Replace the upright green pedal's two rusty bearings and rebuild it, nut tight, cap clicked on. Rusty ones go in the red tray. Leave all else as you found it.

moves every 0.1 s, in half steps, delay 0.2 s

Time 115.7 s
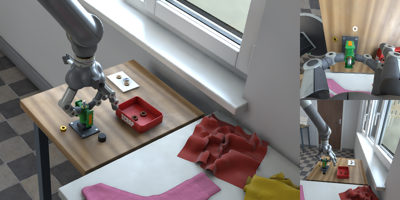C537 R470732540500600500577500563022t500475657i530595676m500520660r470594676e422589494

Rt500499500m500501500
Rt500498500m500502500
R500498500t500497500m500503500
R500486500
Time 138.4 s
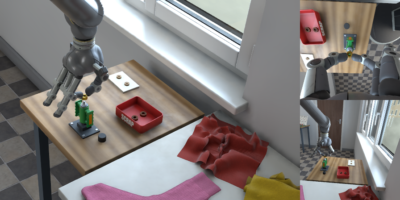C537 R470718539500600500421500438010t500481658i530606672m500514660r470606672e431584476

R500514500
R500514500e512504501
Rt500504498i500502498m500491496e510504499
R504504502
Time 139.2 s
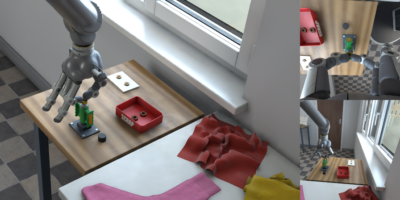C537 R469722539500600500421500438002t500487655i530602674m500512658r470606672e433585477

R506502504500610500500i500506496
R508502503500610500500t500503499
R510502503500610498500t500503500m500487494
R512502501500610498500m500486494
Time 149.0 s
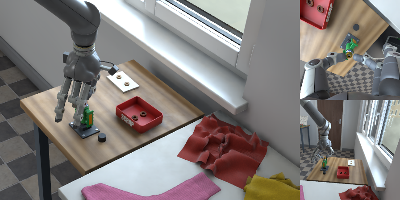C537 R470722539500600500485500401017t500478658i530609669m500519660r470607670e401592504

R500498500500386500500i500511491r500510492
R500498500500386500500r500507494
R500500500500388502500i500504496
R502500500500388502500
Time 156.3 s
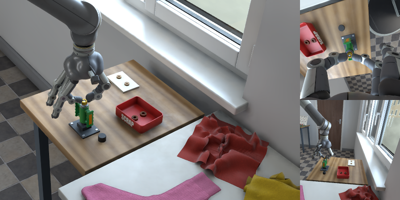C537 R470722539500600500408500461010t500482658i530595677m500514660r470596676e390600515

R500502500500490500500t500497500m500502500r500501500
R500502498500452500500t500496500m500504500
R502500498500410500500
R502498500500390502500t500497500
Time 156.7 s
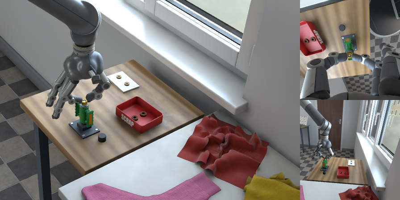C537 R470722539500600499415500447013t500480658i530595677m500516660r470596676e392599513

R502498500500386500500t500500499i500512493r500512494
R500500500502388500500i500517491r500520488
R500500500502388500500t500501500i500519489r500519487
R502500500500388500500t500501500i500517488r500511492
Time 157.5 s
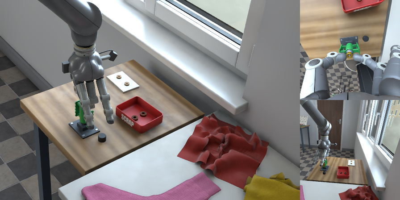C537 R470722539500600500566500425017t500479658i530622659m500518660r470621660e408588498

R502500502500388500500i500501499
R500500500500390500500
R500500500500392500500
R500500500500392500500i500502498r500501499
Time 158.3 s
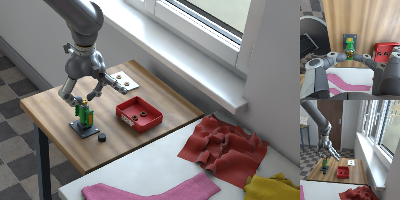C537 R471722540500600500566500575017t500479658i530623659m500518660r470623659e419586489

R498500500500392500500
R500500500500394500500
R500498500500394500500
R498498500500392502500
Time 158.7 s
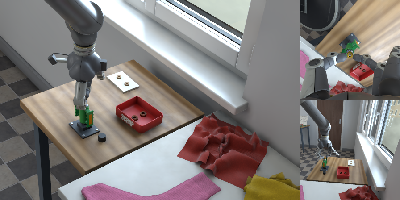C537 R470722539500600500490500599017t500479658i530623659m500518660r470623659e423585485

R498500500500392502500
R500502498500392500500
R500500498500392500500
R500500500500394500500
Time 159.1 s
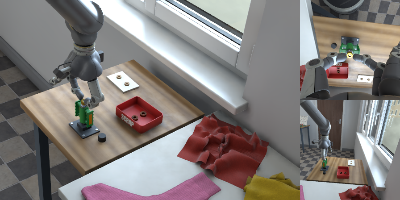C537 R470722539500600500419500559017t500479658i530623659m500518660r470623659e427585482

R500500500500394500500
R500500498500392500500
R500500498500392500500
R500500498500402500500
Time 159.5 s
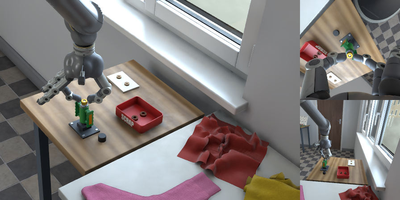C537 R470722539500600500402500481017t500479658i530623659m500518660r470623659e431585478

R500500500500444502500
R500500500500484502500
R500500500500498500500
hold
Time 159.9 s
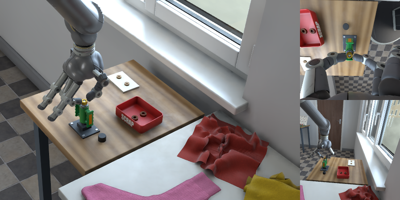C537 R470722539500600500421499439017t500479658i530623659m500518660r470623659e434586476

Rt500505500i500502498m500495500r500502498
hold
Rt500505500m500495500
Rt500499500
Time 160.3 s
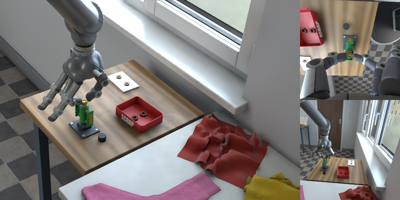C537 R470722539500600500421500438011t500481658i530622660m500515661r470622659e434586476

Rt500503497i500502498m500493496r500501499
Rt500506496i500498502m500488493r500498502
R500500500500510500500t500510494i500494505m500485490r500494505
R500500502500548500500i500492506m500485491r500492506
R500500502500586500500t500511494i500492506m500484491r500491506
R500500502500604500500i500493505r500494504
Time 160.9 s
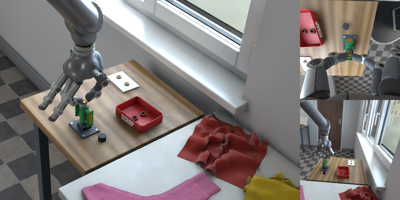C537 R470722539500600500416500445010t500481658i530618663m500514660r470618663e433586477

R500500502500608500500i500493505r500498501
R502500502500608500500
R502500502500608500500
R502500502500608500500
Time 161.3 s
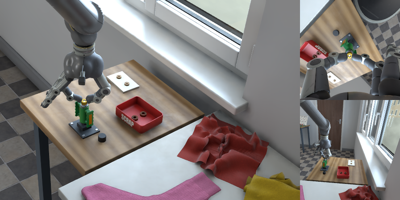C537 R470722539500600500402500521010t500481658i530609670m500515661r470604673e429585480

R502502500500608500500i500501500r500505497
R504502500500608500500
R504500500498606500500
R504500500498606500500e476500522
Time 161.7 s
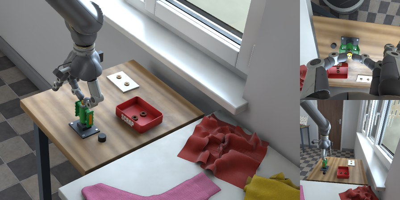C537 R470722540500600500450500586010t500481658i530607671m500515661r470605673e425585483

R504502498500608498500
R504502498500608498500
R504502498500608500500
R502502496500608500500
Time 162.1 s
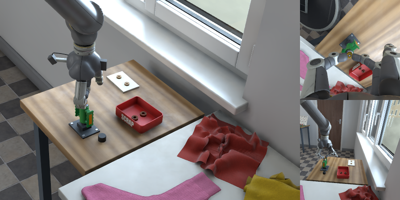C537 R470722540500600500529500596010t500481658i530607671m500515661r470608670e421585488

R502502496500608500500
R502502496500608500500
R502502496500608500500
R500502496500608500500
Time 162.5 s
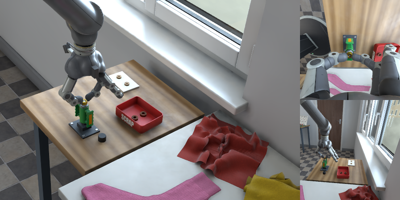C537 R470722540500600500590500543010t500481658i530607671m500515661r470608670e417586491

R500502496498610500500
R500502496498612500500
R498502496500614500500
R498502496500614500500
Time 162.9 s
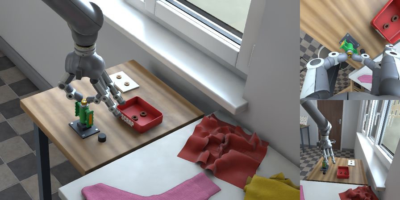C537 R471722540500600500592500461010t500481658i530607671m500515661r470608670e411587496

R498502496498614500500
R498502498498612500500
R496502498500612500500
R498502498500614500500
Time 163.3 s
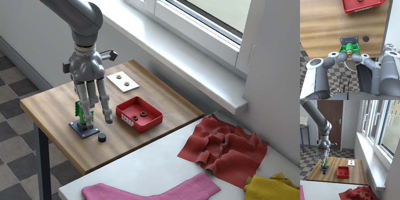C537 R471722539500600500529500404010t500481658i530607671m500515661r470608670e405590501

R498502500498614500500
R498502500498612500500
R498502500500612500500
R498502500500602500500
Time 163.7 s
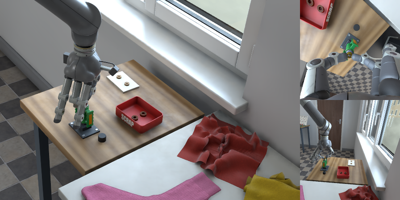C537 R470722539500600500445500416010t500481658i530607671m500515661r470608670e396595509

R500502500498560500500
hold
R500500500500500500500
hold
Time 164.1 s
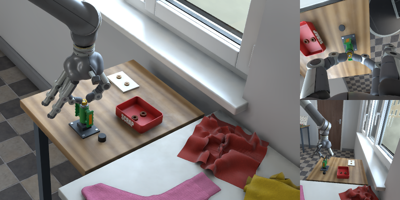C537 R470722539500600500407500462010t500481658i530607671m500515661r470608670e390600515

Rt500507496m500488494
R500502500500498500500t500502499i500501500m500496499
Rt500499500m500501500
R500502500500498500500t500497500m500502500
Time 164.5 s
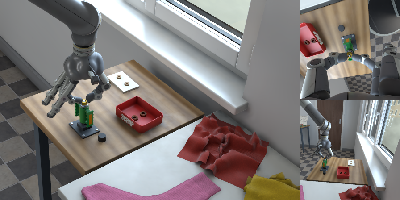C537 R470722539500600500408500461010t500481658i530607671m500515661r470608670e391600514

R500502500500488500500t500496500i500500501m500504500
R500500500500450500500i500500501
R502500500500412500500t500499500i500503498m500503500r500504497
R502498498500398500500i500508494r500508494
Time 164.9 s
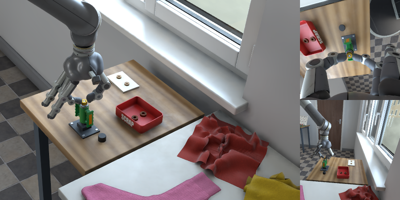C537 R470723539500600500416500446016t500478658i530607671m500517661r470608670e392598513

R500498498500394500500i500511492r500510492
R500500500500392500500i500510492r500508494
R502500500500392500500t500501499i500510491
R502500500500394500500i500508493m500500499r500512490
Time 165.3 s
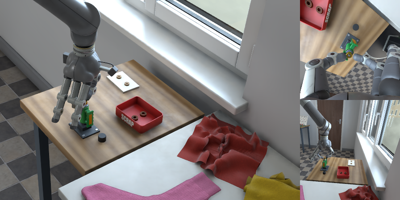C537 R470723539500600500481500402018t500478658i530616664m500519661r470613667e401592505

R500498500500394502500t500501500r500510491
R500498500500394502500
R502500500500394500500r500505496
R500500500500394500500i500501499r500503497
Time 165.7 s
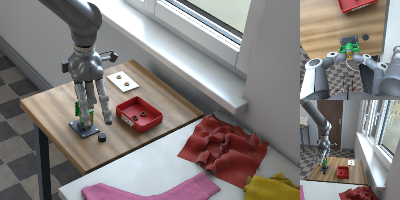C537 R470722539500600500560500420017t500479658i530624657m500519660r470620661e408588498

R500500500500394500500
R502500502500394502500r500505496
R500500502500394502500r500503497
R500500500500394500500
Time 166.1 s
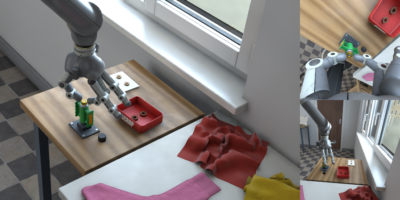C537 R471722539500600500599500489017t500479658i530625657m500519660r470620661e414587493

R500500500502394500500r500505496
R498500500500394502500r500503497
R500500500500394500500
R500500502500392500500r500505496
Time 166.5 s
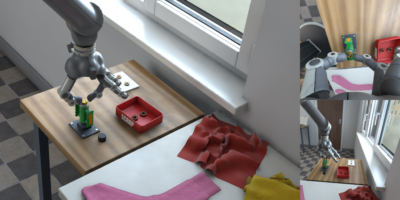C537 R470723539500600500576500565017t500479658i530625657m500519660r470621660e419586489

R498500500500392500500r500503497
R500500500500394500500
R500500500500404500500r500505496
R500500500500444500500r500503497
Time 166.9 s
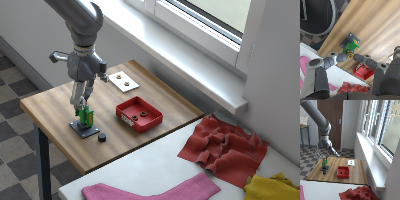C537 R470723540500600500503500600017t500479658i530625657m500519660r470620662e423585486

hold
Rr500505496
Rr500503497
Rt500505500m500495500r500506495
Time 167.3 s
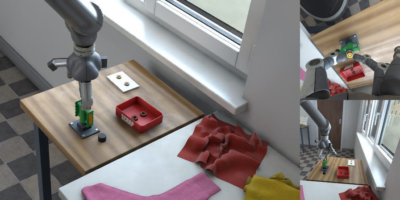C537 R470723540500600500478500598017t500479658i530625657m500519660r470619662e424585485

R500498500
hold
Rt500499499m500495500
Rt500505496i500498502m500491495r500500499
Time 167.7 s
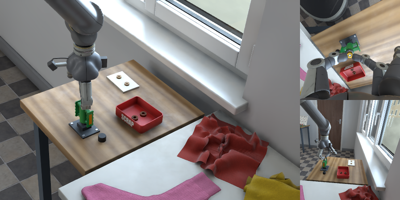C537 R470722540500600500478500598010t500482659i530625657m500516660r470623658e424585485

Rt500514491i500495505m500478486r500497503
Rt500522485i500493506m500468474r500494505
Rt500524484i500493506m500465472r500492506
R500500498500508500500t500525483i500492506m500464471r500491506
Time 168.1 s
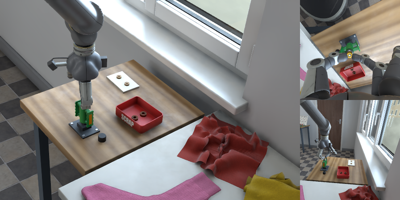C537 R470722540500600500479500598010t500482658i530621660m500515660r470620662e424585485

R500500500500546500500i500492506r500492506
R500502500500586502500i500492506m500463470r500492505
R500502500500602500500i500492505r500492505
R502502500500604500500i500492505r500493504
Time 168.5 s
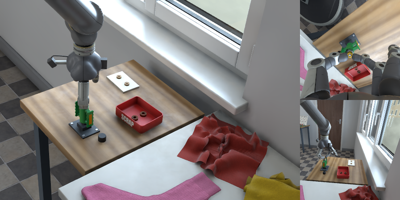C537 R470722539500600500513500599010t500483659i530612667m500515661r470610669e423585486

R502502500500604500500i500493504r500493504
R502502498500602500500i500493504r500494503
R502502498500602498500
R502502498500604498500i500495502r500496502
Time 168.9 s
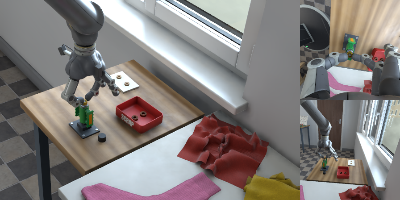C537 R470722539499600500580501560009t500483659i530603673m500515661r470601674e419586489

R502502498500604500500r500496502
R502502498500602500500i500497501
R502502498500602498500i500496502e472506524
R500502498500602498500
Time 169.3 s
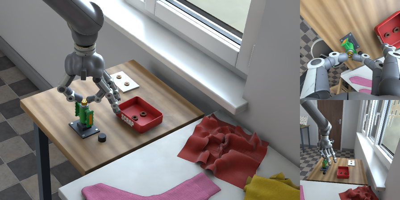C537 R470722539499600500599501486009t500483659i530598675m500515661r470596676e415586493

R500502498500602500500
R500502498500604500500
R500502498498604500500
R500502498498602500500
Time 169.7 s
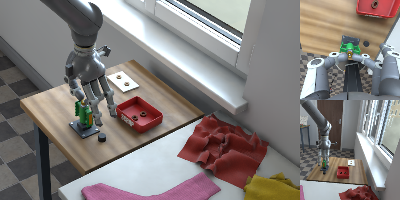C537 R470722539500600501559501419009t500483659i530595677m500515661r470596676e409588498

R500502498498602500500
R500502498498604500500
R500502498498604498500
R500502498500598498500
